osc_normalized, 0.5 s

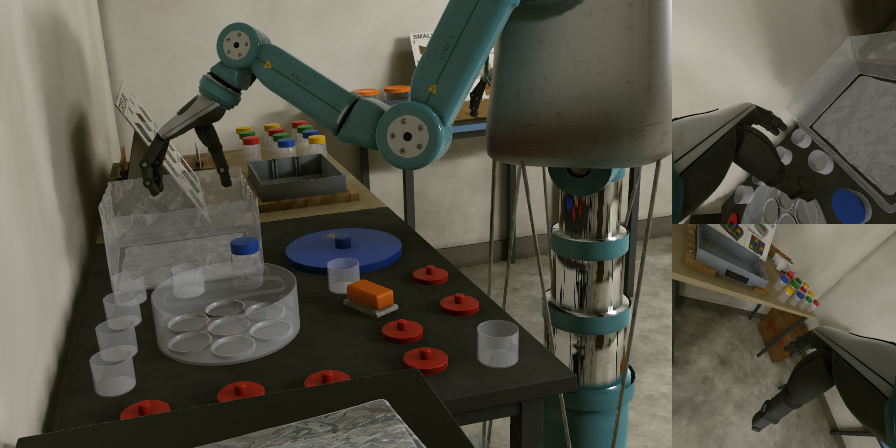R 356 -466 941, 0 0 -100, 100 0 0, 96, tips 15 -12 123, 21 106 124, 4 106 125. L 490 419 981, 0 0 -100, -77 -64 0, 91, tips 15 7 124, 24 -97 126, 6 -101 125. Base. Camera -342 1220 1262, 55 -78 -31, -83 -56 -6

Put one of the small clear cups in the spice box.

[0.000, 0.000, 0.000, 0.000, 0.000, 0.000, -1.00, 0.000, 0.000, 0.000, 0.000, 0.000, 0.000, 0.000, 0.000, 0.000, 0.092, 0.101, -0.507, 0.000, 0.000, 0.000, -0.41, 0.001, -0.045, 0.002, -0.003, 0.019, 0.002, 0.006, 0.035, 0.000, 0.000, 0.000, 0.000]
